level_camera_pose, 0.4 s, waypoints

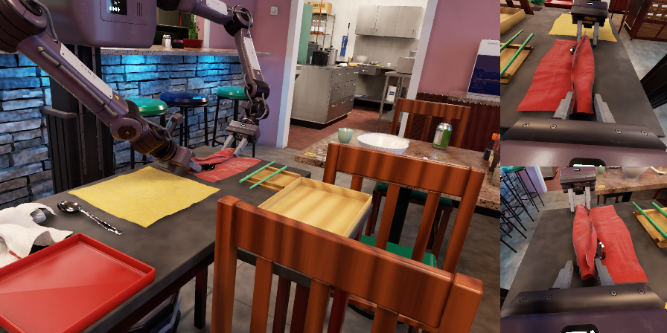R -146 363 1001, 42 58 70, 86 0 -51, 40. L -40 363 1178, -42 57 -70, -86 0 51, 40. Base. Camera 379, 3 33 94, 100 -8 0
R464591500542558570586500449040 L490591544458557430414500551040 B500500500

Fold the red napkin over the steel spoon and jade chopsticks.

R463590500542558570586500449040 L490591544458558430414500551040
